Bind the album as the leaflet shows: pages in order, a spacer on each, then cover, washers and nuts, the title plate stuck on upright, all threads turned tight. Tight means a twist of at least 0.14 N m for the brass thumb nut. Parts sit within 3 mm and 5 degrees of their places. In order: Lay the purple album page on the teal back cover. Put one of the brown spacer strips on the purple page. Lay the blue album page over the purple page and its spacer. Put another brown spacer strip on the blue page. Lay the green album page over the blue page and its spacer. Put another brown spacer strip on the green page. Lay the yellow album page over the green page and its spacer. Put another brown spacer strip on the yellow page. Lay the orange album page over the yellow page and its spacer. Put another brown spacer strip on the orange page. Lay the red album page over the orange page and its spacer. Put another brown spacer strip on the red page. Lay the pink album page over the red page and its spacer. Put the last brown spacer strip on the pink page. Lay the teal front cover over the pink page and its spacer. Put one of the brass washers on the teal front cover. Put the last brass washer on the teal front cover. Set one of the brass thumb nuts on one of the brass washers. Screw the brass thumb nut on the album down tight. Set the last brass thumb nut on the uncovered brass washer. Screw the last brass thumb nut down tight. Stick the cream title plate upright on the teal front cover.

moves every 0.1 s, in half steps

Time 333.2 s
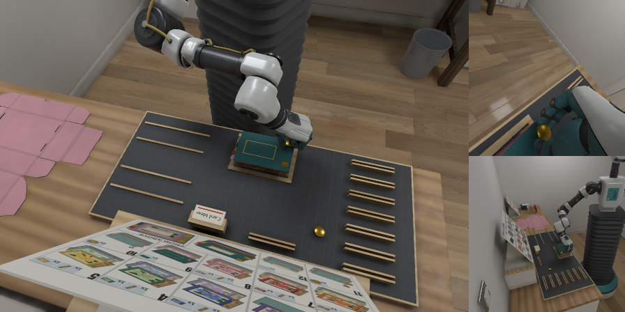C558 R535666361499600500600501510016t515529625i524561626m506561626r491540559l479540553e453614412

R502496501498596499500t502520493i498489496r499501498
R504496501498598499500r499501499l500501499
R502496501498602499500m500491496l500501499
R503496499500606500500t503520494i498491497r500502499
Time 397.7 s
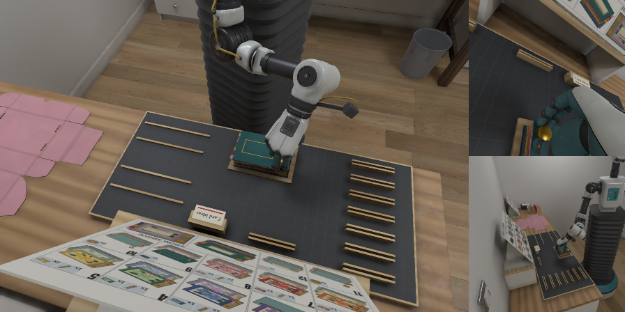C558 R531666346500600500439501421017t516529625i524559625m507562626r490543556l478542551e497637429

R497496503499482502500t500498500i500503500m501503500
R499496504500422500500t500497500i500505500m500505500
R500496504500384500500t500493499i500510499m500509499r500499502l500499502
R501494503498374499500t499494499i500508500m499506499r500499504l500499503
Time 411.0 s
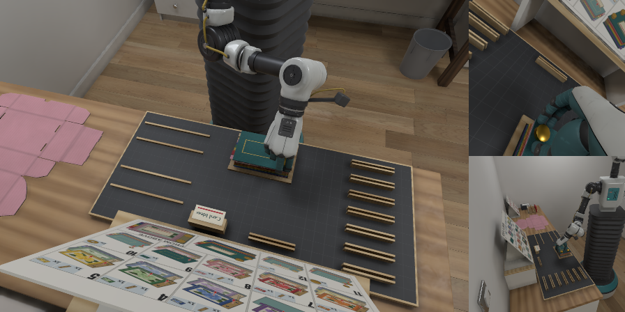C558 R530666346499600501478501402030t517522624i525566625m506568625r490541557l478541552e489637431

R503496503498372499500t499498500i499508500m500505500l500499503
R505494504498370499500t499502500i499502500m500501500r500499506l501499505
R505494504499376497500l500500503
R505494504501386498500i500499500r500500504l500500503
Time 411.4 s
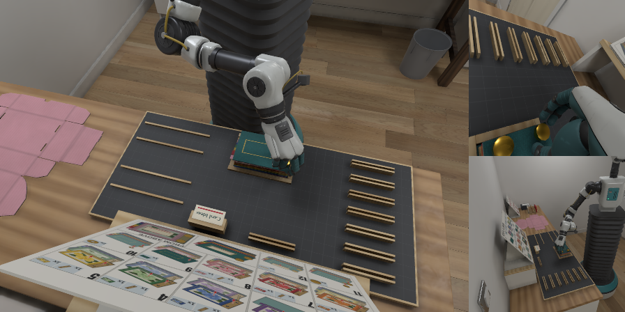C558 R531666347499600500556500417033t516523624i524571625m506571625r490540564l478540557e462627424

R505496504501394498500r500500502
R505494504501400498500r500500502l500500502
R503496503501408496500
R503494503501410496500l501499502
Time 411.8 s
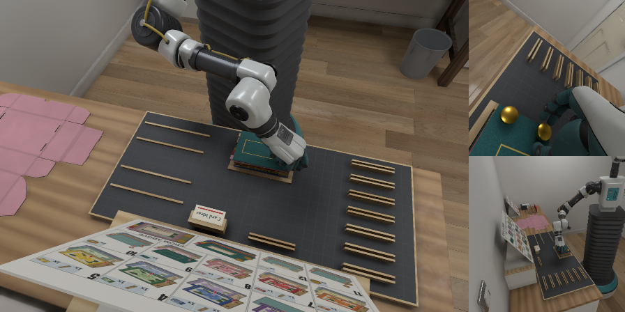C558 R531666347499600500595501468033t515523624i524571625m506571625r490540566l478540559e453614412

R501494503501408498500l501499501
R503494503501404498500
R503494503501398498500t500504500i500496500m500495500
R503494503501390498500
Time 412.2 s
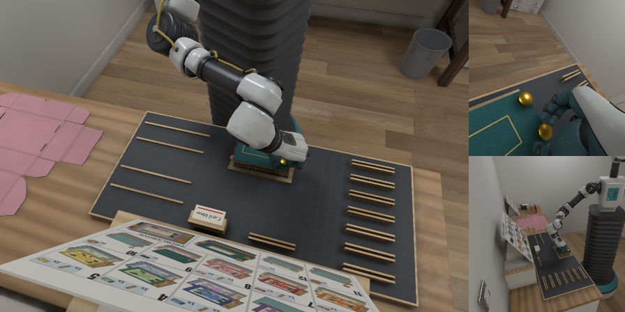C558 R530666347499600499597501522031t516524624i524570625m506570625r490540566l479539560e463613405

R503494503501402498500i500496500m500495500
R505494504503440499500t499503500i500496500m500495500
Ri500496500m500495500
R499494504500496500500t499498500i500496500m500495500
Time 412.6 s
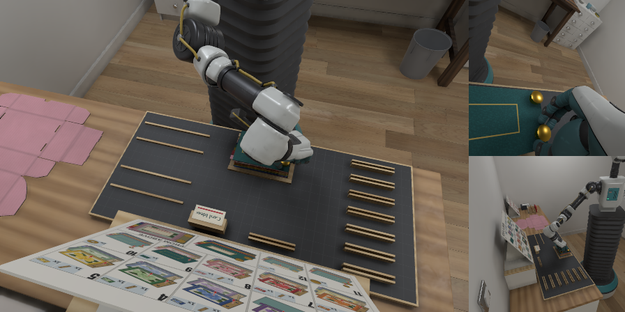C558 R531666347500600500578500562021t515527624i524563625m506563626r490540566l479539560e479615400

Ri500496500m500499500
Rt500499500i500496500m500500499
R501496503500504500500i500495500
R502498501499540502500t500501500i499500500m500499500
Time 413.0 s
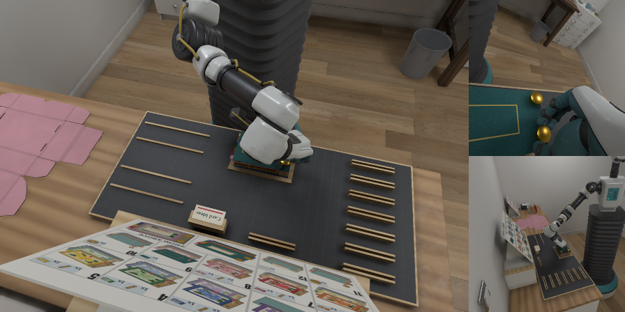C558 R531666347500600500579500561021t515525624i524560626m506563625r490540566l479539560e478615400

R500498500499582502500t501507499i499498499m500496499r500501499l500500499
R497498501500604500500t501512497i499496498m500494498r500500497l500500497
R499496502499604497500t501513497i499493498m499493498l501500497
R501496503499598497500t502513497i499493498m499492497r500500497
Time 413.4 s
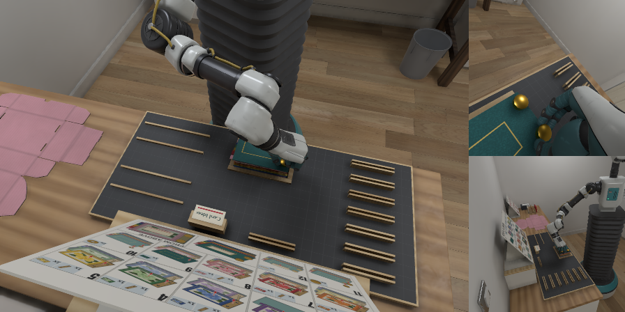C558 R531666347499600500600501500017t515529624i524560625m506562625r490540563l479539557e460613406

R504496501498594499500t502514496i498492497m499490496r500500497l501501498
R504496501498590499500t502515496i498491497r500500497l500500498
R504496501498592499500r500500497l500500498
R502494501498594499500t502513496i499493497m500492496r500500497l500500498
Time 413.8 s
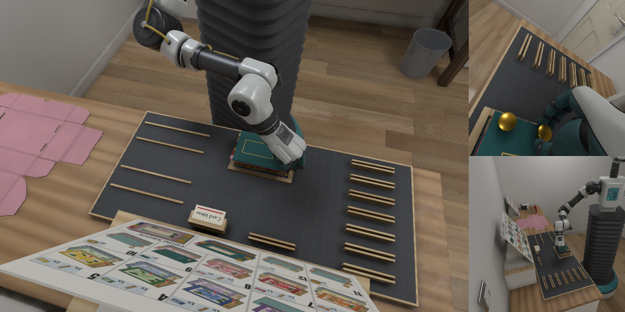C558 R531666347500600500582501443016t515529624i523560625m506561625r491540560l479540554e453616414

R502494501498600499500t502515495i499492497m500491496l500501498
R500496500498608499500r500501498l500501498
R500496500500618500500l500501498
R500496500499624502500r499501498
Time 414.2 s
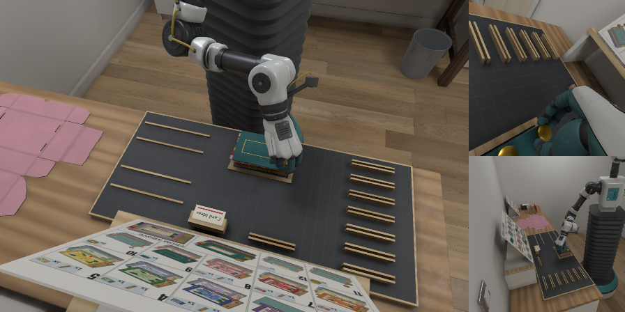C558 R531666347501600500533500406016t515529624i524559625m506561625r491540558l479541552e466630426

R500496500501626503500
R499498502501626503500
R499496502501620503500t501512497i499494498m500493497r500501500l500501500
R499496502501586503500t500505499i499498499m500497499
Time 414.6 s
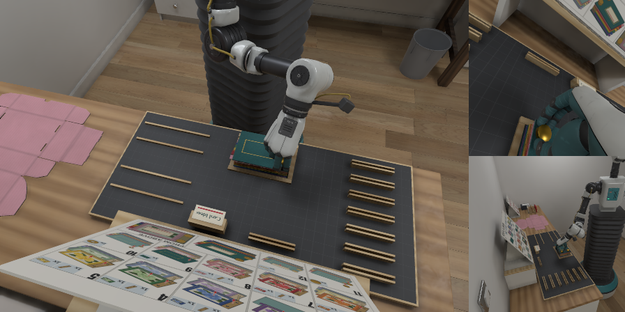C558 R531666346501600500445501416017t515528624i524559625m506561625r490541557l478542551e493637430

R499494502499538502500t500499500i500501500m500501500r500500501l500499500
R499496504499470502500t500497500i500503500m500503500r500499500l500499500
R500496504499414502500t501496500i500505500m500505500
R500496504500380500500t500495500i500509500m500508500r500500502l501499503
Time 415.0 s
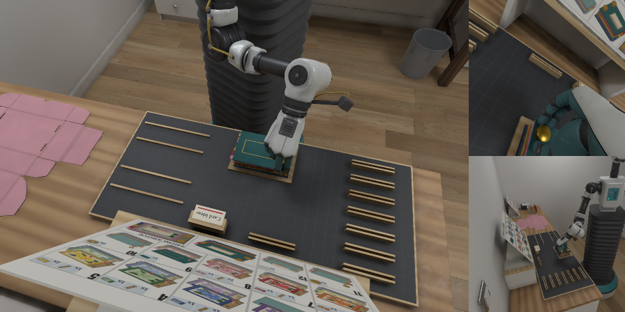C558 R531666346500600500468500405025t515524624i524564625m506565625r490541557l478541551e492637431

R501496503500372500500t500497500r500501505
R503496503500372500500t500500501r500500506
R505496504500374500500m500501500r500500503l500499505
R506496507501382498500t500501500r500500502
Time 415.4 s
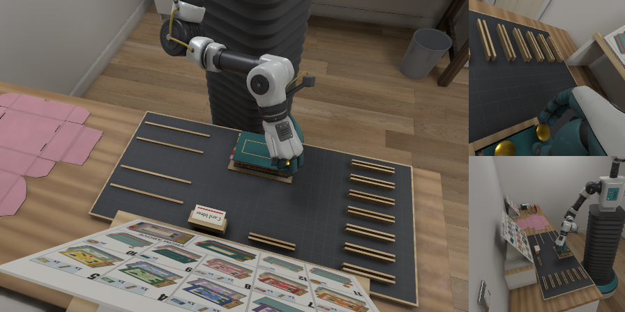C558 R531666346498600500549500413032t515523625i524570625m506571625r490541563l479539557e465629425

R504496506501392496500r500500502
R504496506501398496500l500500502
R503496503501404498500r500500502
R503496503501408498500
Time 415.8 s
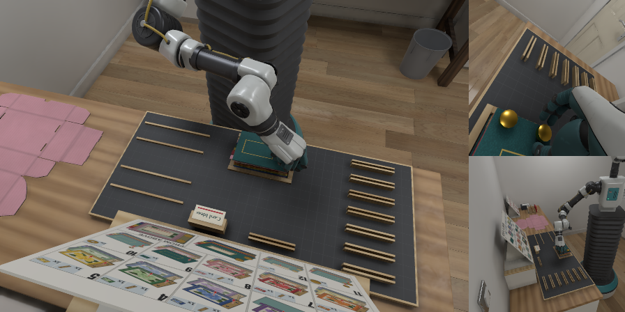C558 R531666347499600499592501461032t515523624i524570625m506571625r490541565l478539559e453615414

R501496503501408498500
R501496503501406498500
R501494503501402498500t500504500i500496500m500495500
R501494503502394501500
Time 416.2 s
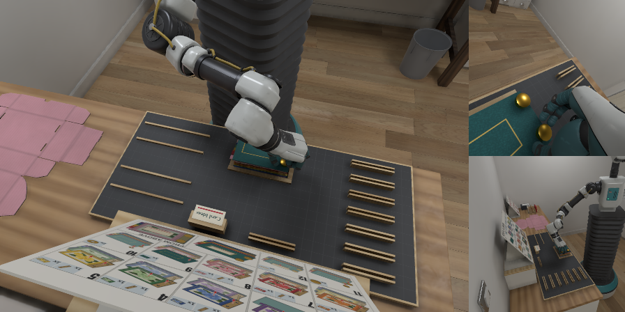C558 R530666347500600499597501523028t515525624i524568625m506568625r490541565l478539560e461613406

R503494503502390501500t500504500m500495500
R504494506503420499500t500504500i500496500m500495500
Rm500495500
Rt499499500i500496501m500495500
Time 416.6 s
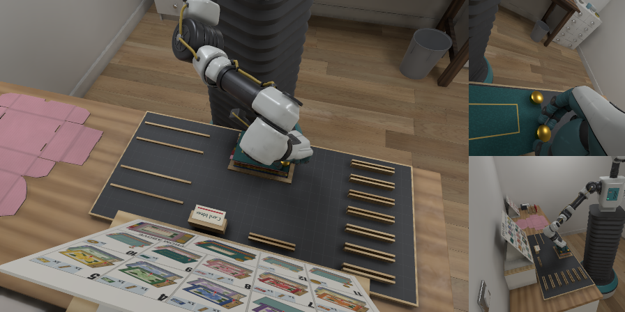C558 R531666347500600500578500562021t516527625i524563625m506562626r490541565l478539560e478615400

Ri500496501m500499500
Ri500495500
Ri500493499
R501498503500504500500t500501500i500493500
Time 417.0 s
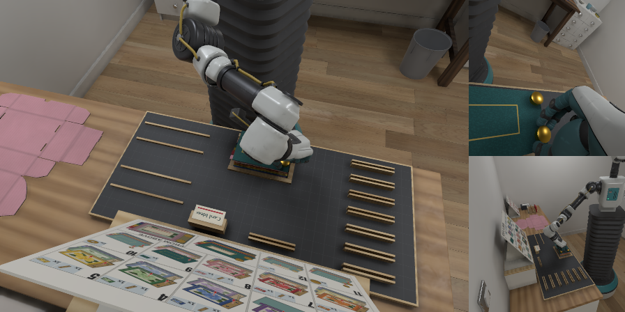C558 R531666347500600500578500562020t515525625i525558626m506562626r490541565l478539560e479615400

R500498500500540500500t500505499i499498499m500497499
R500498500499582502500t501512498i498497498m500495498r500500499l501501498
R499496502500602500500t501518496i498494497m500492497r500500497
R499496502498602499500t502519494i498490496m499490495l501501497
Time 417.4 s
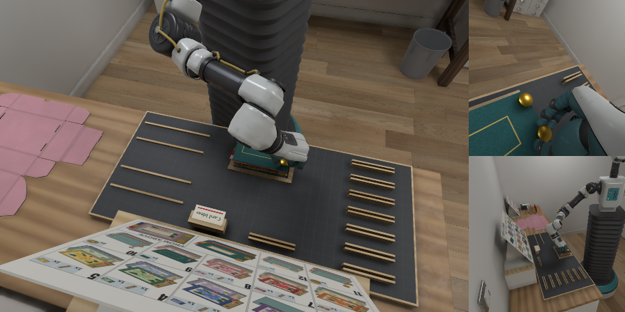C558 R531666347499600500599501517016t514529624i524558626m506562626r490541563l479540558e465614404

R502496501498598499500r500500497
R502496501498594499500t503516495r500500497l500500498
R504494501499590497500l500500498
R502494501498592499500t502513496i498492497m500491497r500500497l500500498
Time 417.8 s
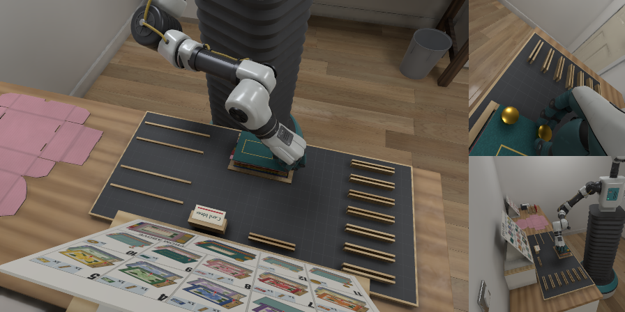C558 R531666347500600500590500456015t515529624i524558625m505561625r490541560l479540555e453613412

R502494501498596499500t502512497i498493498m501493498l500501498
R502496501498600499500t502514496i498492497m500492497r500501497l500501498
R500496500500608500500t502516496i498491497m500491496l500501498
R500496500499618502500t502517495m500490495l500501498
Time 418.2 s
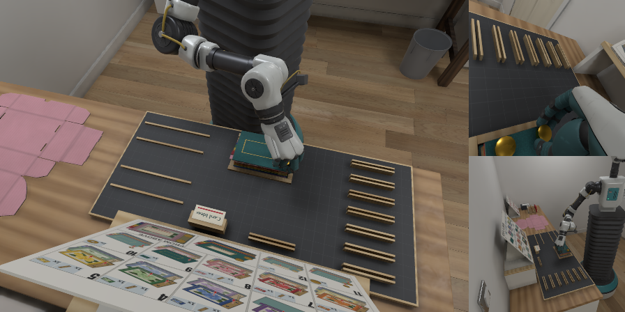C558 R531666347501600500542500409016t515529624i525558625m506561625r490542557l478541552e461626423

R498496499501624503500m500490496r499501498
R500498500501626503500
R497498501501626503500
R499498502501620503500t502514496i498493497m500493497r500501500
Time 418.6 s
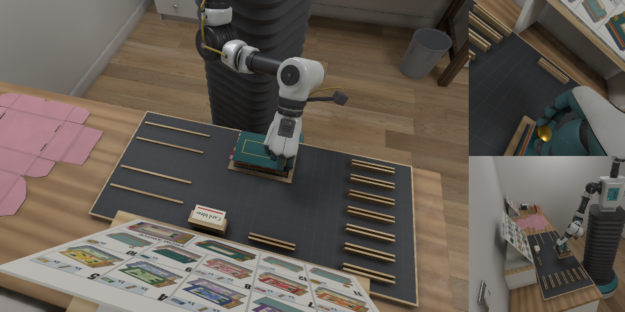C558 R531666346501600500461500408015t515529624i525558625m506561625r490542556l478542551e487637431

R499496504501586503500t501505499i499497499m500497499
R499496504499538502500t500499500i500501500m500501500r500499500
R499496504499468502500t500497500i500503500m500503500r500499500
R500498504500412500500t500496500i500505500m500505500
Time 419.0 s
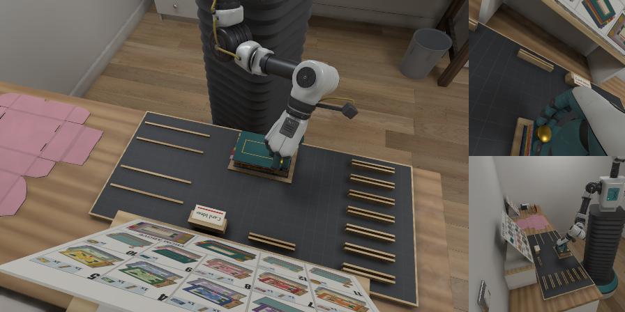C558 R531666346500600500450500413021t515526624i525560625m506563625r490542556l478542551e497637430

R500498504500380500500t500493500i500513500m500509500r500499502l500500502
R503496503500374500500t500496500i499511500m500507500r500499506l501498505
R503496503500372500500t500499500i499506500m500503500l500499503
R505496504500372500500t500502500l501498505
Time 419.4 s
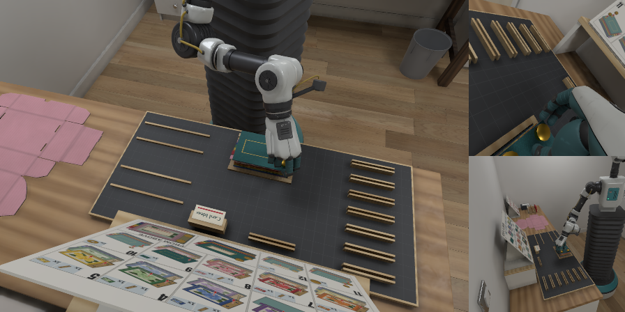C558 R530667346499600500520500402035t515521624i524571625m506571625r490541561l478540555e472633428

R504496506501382498500r500500502
R504496506501390498500r500500502
R504496506501398496500r500500502l500500502
R503496503501404498500r500500502
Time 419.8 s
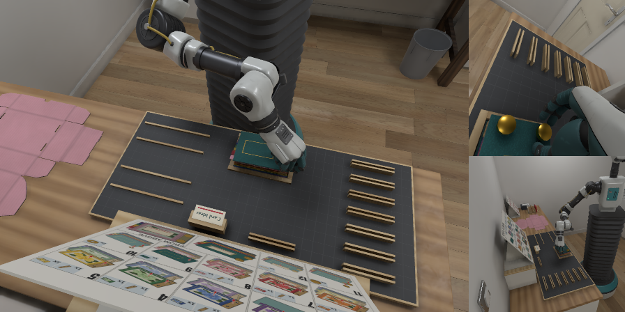C558 R531667347499600500586501448032t515523624i524571625m506570625r490541564l479539559e454618416

R503496503501408498500m500501500r500500502
R501496503501408498500
R501496503501406498500
R501496503501404498500t500505500i500495500m500495500
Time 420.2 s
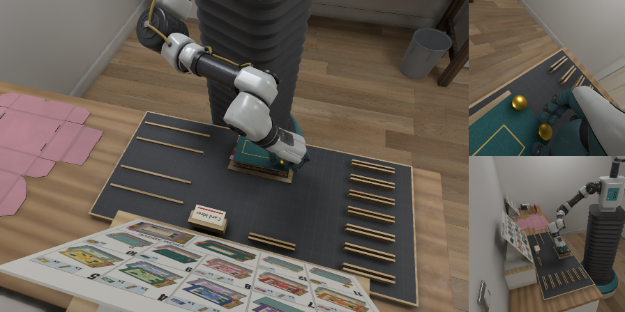C558 R530667347499600499600501506032t515523624i524570625m506571625r490541566l478539560e458612407

R503496503503394499500
R503496503503390499500i500497500m500495500
R502496507503418499500t500504500i500498499m500495500
Rt499500500m500495500
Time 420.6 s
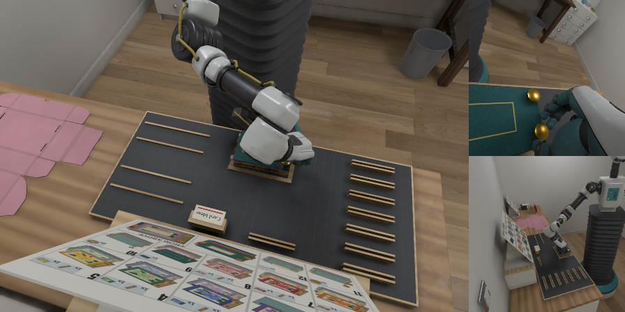C558 R532666346501600499579500561027t517527625i522574626m506563625r490541566l478539560e477615400

R492496510502488501500m500495500
Ri502497499m500495500
Rm500495500
R501498503500516500500t501509498i500496500m500495498
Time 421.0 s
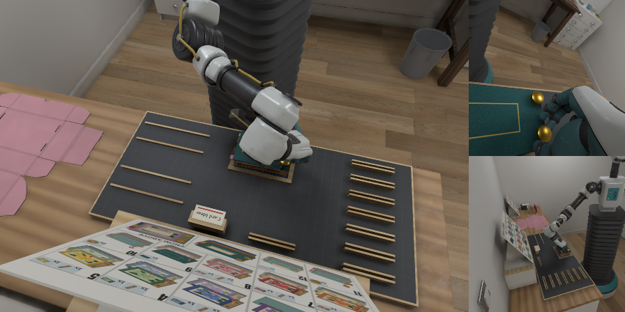C558 R531666347501600500578500562024t515526625i524571625m506561627r490541566l478539560e479615400

R502498501499550502500t502520494i499491498m500491495r500500497l501500497
R500498500499582502500t503529490i498487497m499487493
R499498502500596500500t502528490i499490497m499486493r500500497
R501498503499598497500i499493498m499483492r500500497l501500498
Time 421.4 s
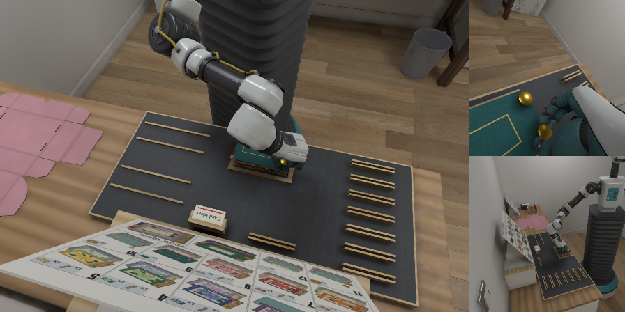C558 R531667347499600500599501516016t516531624i523562624m506562626r490540562l479539557e464614404

R503498503498594499500l501500498
R504496501498590499500r500500497l500500498
R504496501501590498500r500500497l500500498
R504496501499590497500
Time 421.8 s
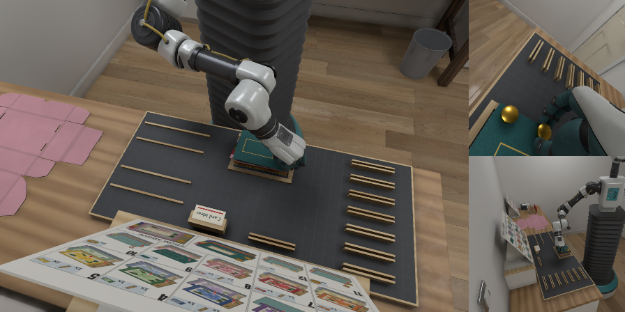C558 R531667347500600500593501463016t516530624i523562624m508561626r490540559l479539554e453614412

R502496501498592499500r500501497l500501498
R502498501500596500500
R503500499500598500500
R503502499499598502500r499501499l500501499
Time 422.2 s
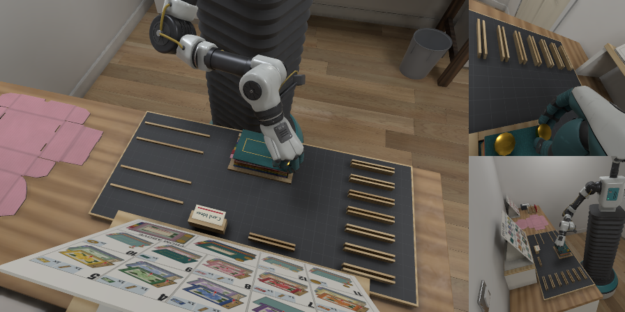C558 R531667347501600500554500416016t516530624i523562624m508561626r490541557l479540552e459625423

R502502501499600502500
R500502500499596502500
R500502500501578503500m498484494r500502499l500501499
R500502500501558503500
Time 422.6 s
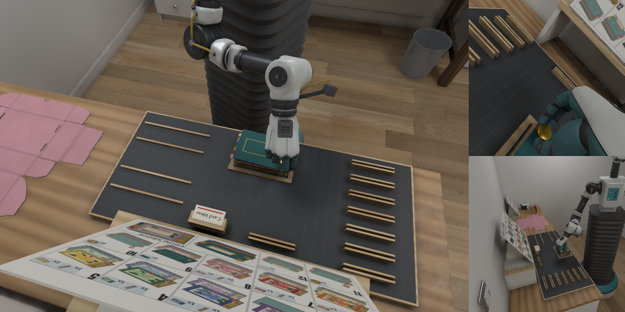C558 R531667347500600500492500400016t515530624i523562624m507561626r490543556l478542551e479636431

R500502500501546503500
R499502502502542501500
R499502502502542501500
R499502502502540501500
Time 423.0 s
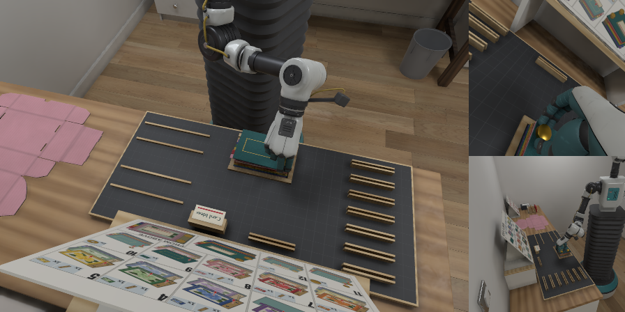C558 R531667346500600499468500405016t515530624i523561624m507561626r490543556l478542551e489637431

R499502502502542501500
R497502501502542501500
R497502503502542501500t505528489i500495498m498484493
R497502503502540501500
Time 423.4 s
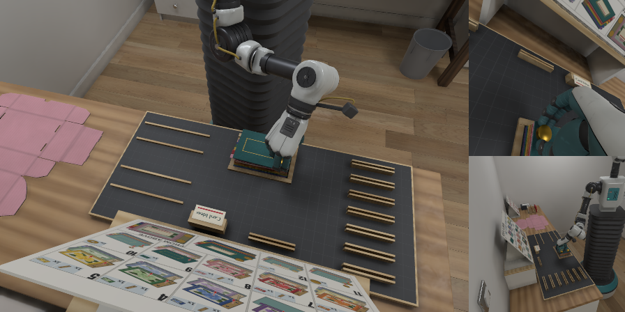C558 R531667346500600499441499419016t511530624i523560623m508562626r490543556l478542551e497637430

R497502503502528501500t508528489
Rt507521493i499498499m498488495
Rt503507499i499500500m499496499
Rt501499500i500501500m500501500
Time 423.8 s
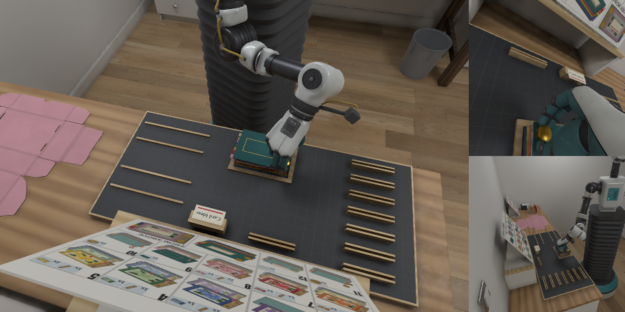C558 R531667346500600499434499425017t511529624i523560623m507562626r490543556l478542551e500636429

R499500504t500497500i500503500m501503500
R499498504t500496499i500505500m501506500
R501496503t502494500i500511501m500511500r500498504l501498504
R501494503t503495500i500507502m499510500l500499503
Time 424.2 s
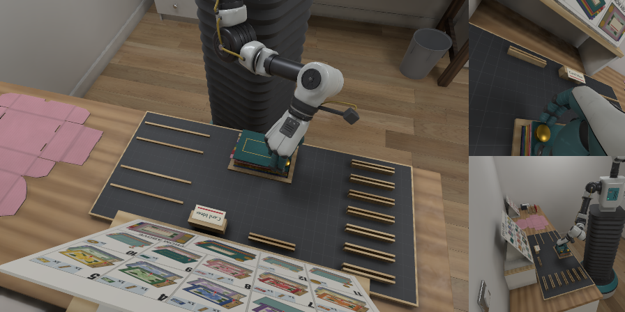C558 R530667346500600500434500425028t512524624i523567624m508567625r490543556l478541552e500636429

Rt503498501i500503502m499508500r500498507l501498506
Rt502501500m499500500r500499504l500499503
Rm500497500r500500504l500500503
Rr500500502l500500502
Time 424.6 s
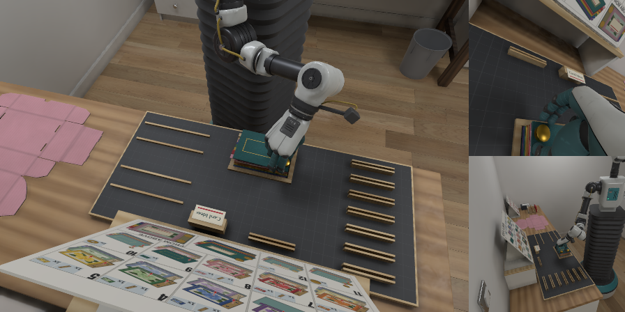C558 R530666346500600500434500425033t515523624i523570626m507572625r490541563l478540557e500636429

Rm500498500r500500502
R501498503500476500500r500500502
R502500501500432500500l501500501
R501500503500396500500r500499501
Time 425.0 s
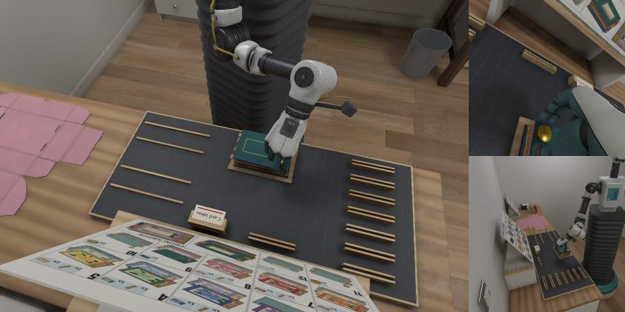C558 R531667346499600500457500410032t515523624i523570626m506570625r490541566l479539559e496637430

R500498504500380500500
R500498504501378498500
R500498504501378498500t499500501
R502496505499404497500t499503501i500494500m500495500
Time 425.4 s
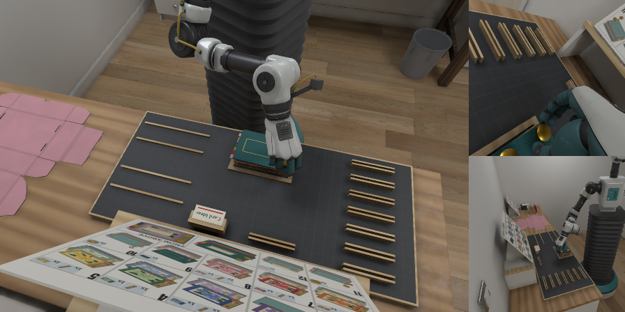C558 R531667346499600500535500406031t516524624i523570626m506570625r490540566l479540559e470632427

R502496505499446497500t499504500
Rt499505500i500494500m500495500
R504498501t500506500i500494500m500495500
Ri500494500m500495500
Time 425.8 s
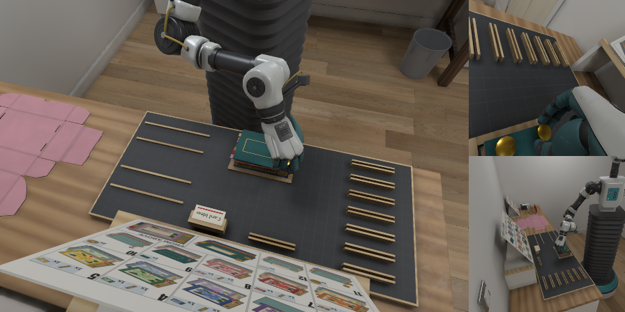C558 R531666347500600500548500412020t514528625i524562626m506564626r490540566l479540559e462627424

Rt501500500i500498500m500495500
Rt501508498i500496499m500497499
Rt502519494i499491496m499493496r500501498l500500498
Rt503529489i498486494m499489494r500500497
